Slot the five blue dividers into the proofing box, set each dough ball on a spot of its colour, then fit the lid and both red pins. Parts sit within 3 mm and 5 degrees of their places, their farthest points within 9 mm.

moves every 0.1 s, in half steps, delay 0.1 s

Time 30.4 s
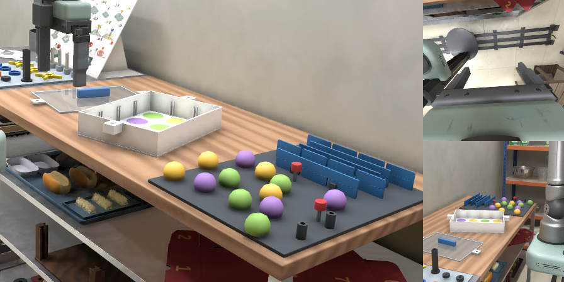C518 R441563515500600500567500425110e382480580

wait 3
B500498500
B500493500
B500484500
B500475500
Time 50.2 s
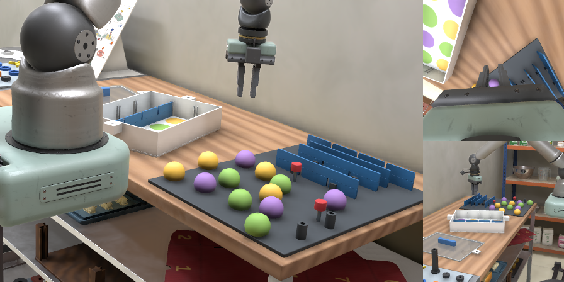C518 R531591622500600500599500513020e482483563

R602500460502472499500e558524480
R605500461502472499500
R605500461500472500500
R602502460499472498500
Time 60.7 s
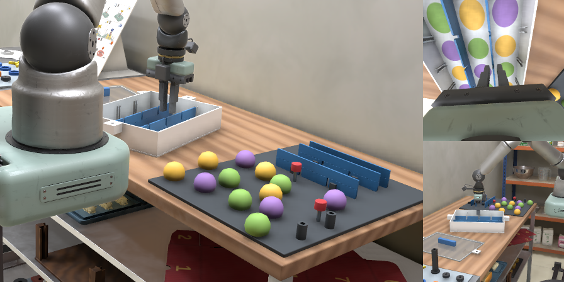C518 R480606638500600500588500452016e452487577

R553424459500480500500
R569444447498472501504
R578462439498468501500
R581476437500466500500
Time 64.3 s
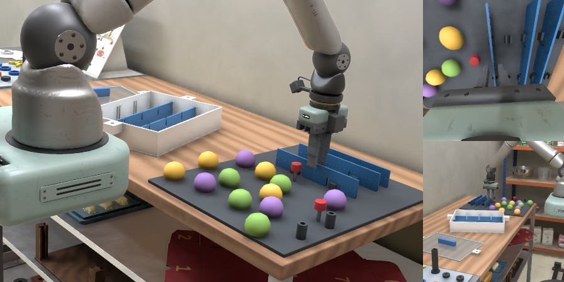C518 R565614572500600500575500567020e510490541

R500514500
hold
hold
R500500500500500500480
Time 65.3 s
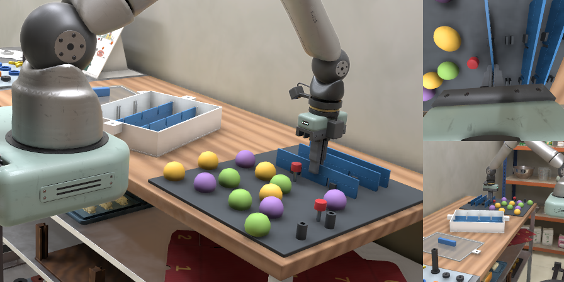C518 R565617572500600500575500567003e511492542

R500474500
R500450500
R497432502
R485426506
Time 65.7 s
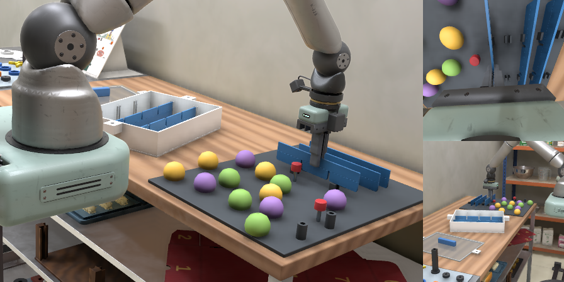C518 R565611572500600500575500567003e509488540

R472430515500498500500
R447444529500494500500
R424458541498492501500
R411472546498492501500
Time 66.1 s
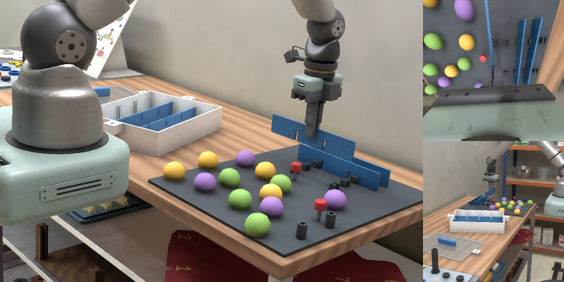C518 R559596575501600500573499568003e501478538

R408484548499492498500e442470520
R408492548499492498500e444478524
R407496551498492501500e451482523
R406498549498490501500
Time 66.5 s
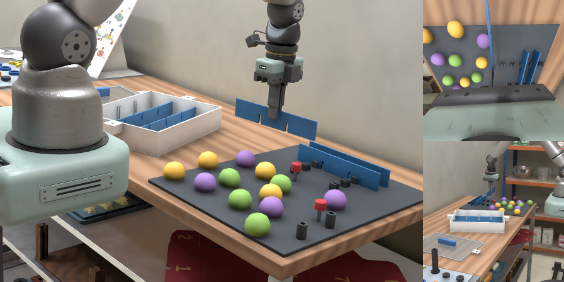C518 R539592586502600499569500572003e488471542

R408500548499490498500
R406500549499492498500
R407500551500492500500
R407500551500492500500
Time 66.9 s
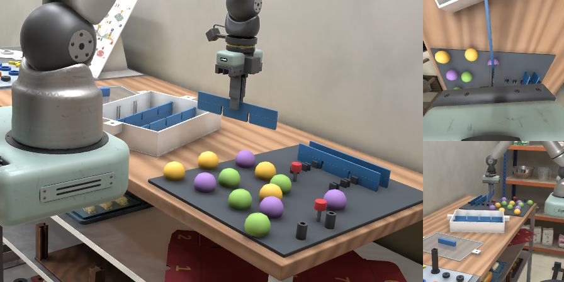C518 R518592597502600498564500577003e478469547

R406500549500492500500
R406500549500490500500
R408500548499490498500
R408502548499492498500
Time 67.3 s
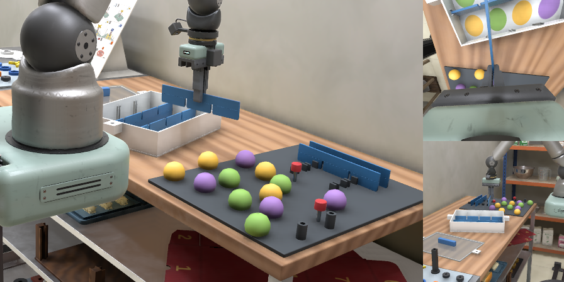C518 R497592608503600498558500581003e469468552

R406502549500492500500
R406504549500490500500e455512529
R410508549499490498500
R421512543499492498500
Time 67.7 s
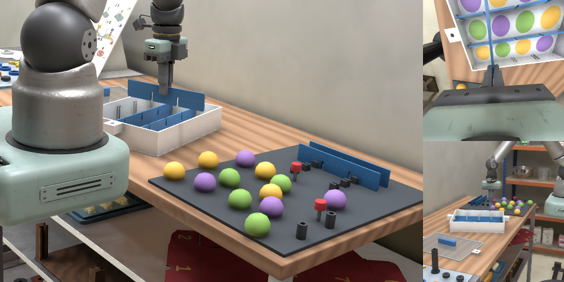C518 R477592618504600498553500585003e460469557

R436516533500494500500
R461520521
R483522510
R497518502
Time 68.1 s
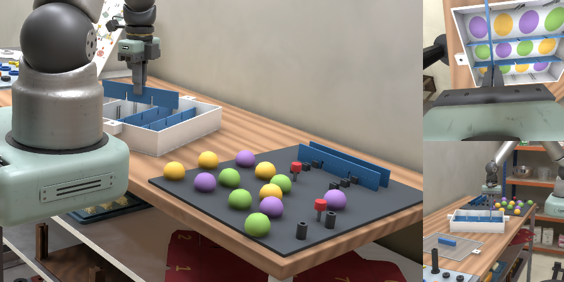C518 R463596626505600497549500587003e453473563

R500514500
R500510500
hold
hold
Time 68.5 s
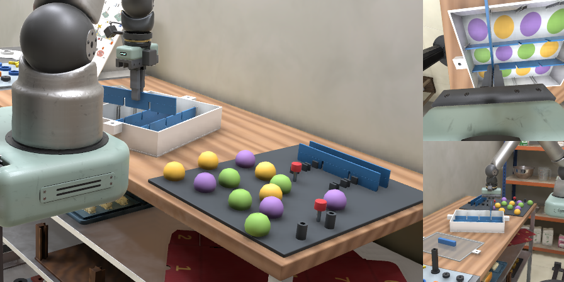C518 R462599626505600498549500587003e453475565

hold
R502506499
R502510499
R502514499
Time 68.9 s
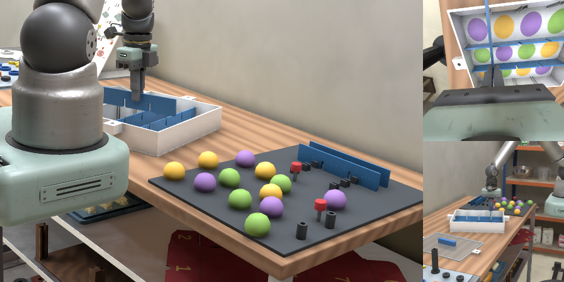C518 R463600626505600498549500587003e454475566

R500514500
R498516501
R497516502
R498514501501500502500
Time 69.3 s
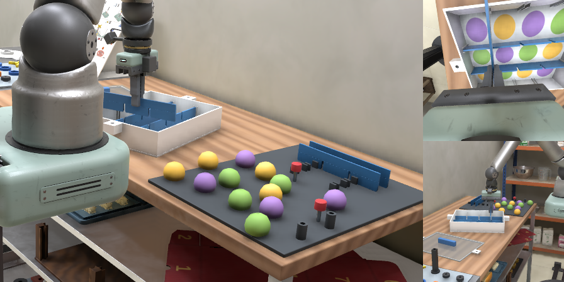C518 R462603626505600498549500587003e454477567

R500512500503500505500
R500516500503500505500
R500518500502500503500
R500520500502500503500
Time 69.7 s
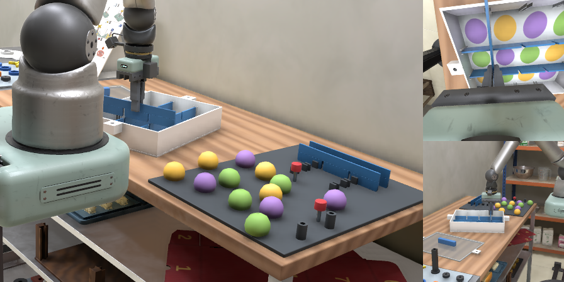C518 R462607626502600499549500587003e456478568

R502524499
R502528499
R500532500
R500532500
